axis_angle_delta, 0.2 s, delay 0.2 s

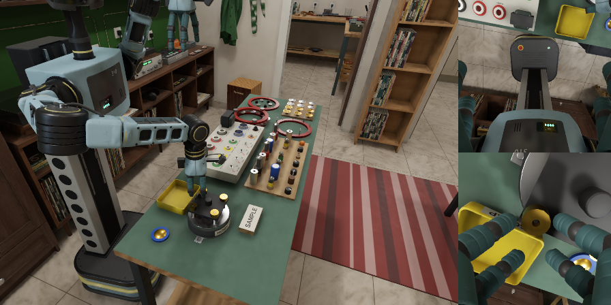R 495 -200 106, 0 0 -100, 30 -96 0, 30, tips 19 -23 131, 19 24 131, -19 18 130, -19 -17 130. L 412 0 510, 0 0 -100, 0 -100 0, 112, tips 19 66 131, 19 -66 131, -19 -66 131, -19 66 131. Base. Camera 702 -811 680, -14 82 -56, 98 19 3

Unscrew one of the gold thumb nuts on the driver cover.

right position: 0.5 1.9 0.0; rotation: 0.00 0.00 -1.00 65.1; gripper: 3.0; thumb: 0.0 0.0 0.0; index: 0.0 0.0 0.0; middle: 0.0 0.4 0.2; ring: 0.0 -0.5 0.1
left position: 0.0 0.0 0.0; rotation: 0.12 -0.99 -0.03 0.1
base: 0.0 0.0 0.0
